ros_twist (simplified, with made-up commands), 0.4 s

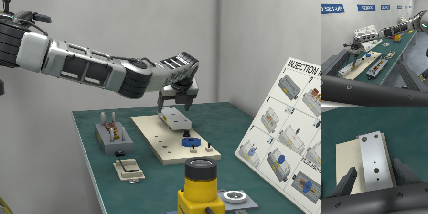R 611 5 67, 17 62 -76, 96 -27 0, 80. L 253 288 318, 34 -94 -7, -89 -29 -35, 110. Base. Camera -229 -1406 471, 48 85 -24, 87 -49 0

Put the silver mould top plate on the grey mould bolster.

right_twist: {linear: {x: 0.003, y: 0.000, z: -0.040}, angular: {x: 0.00, y: 0.00, z: 0.00}}
right_gripper: {position: 0.080}
left_twist: {linear: {x: 0.000, y: 0.000, z: 0.000}, angular: {x: 0.00, y: 0.00, z: 0.00}}
left_gripper: {position: 0.110}
cmd_vel: {linear: {x: 0.000, y: 0.000}, angular: {z: 0.000}}
